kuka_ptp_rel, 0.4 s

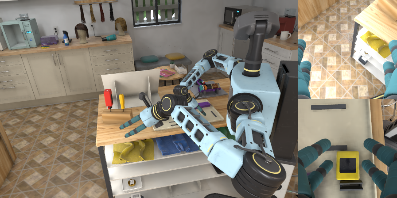R joints 92 57 -119 116 -83 96 120, 279 -288 51, -53 -28 -80, -47 88 0, 45, tips 19 -31 131, 19 31 131, -19 31 131, -19 -31 131. L joints 81 99 -63 139 -99 53 -60, 463 277 315, 75 -25 -61, -32 -95 0, 112, tips 19 66 131, 19 -66 131, -19 -66 131, -19 66 131. Torso joints 684. Base. Camera 150 930 793, 32 -83 -46, -94 -33 -6

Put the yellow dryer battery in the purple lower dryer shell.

R: PTP_REL {A1 -0.52, A2 -0.30, A3 -0.14, A4 -0.42, A5 -0.34, A6 -0.47, A7 -0.07}
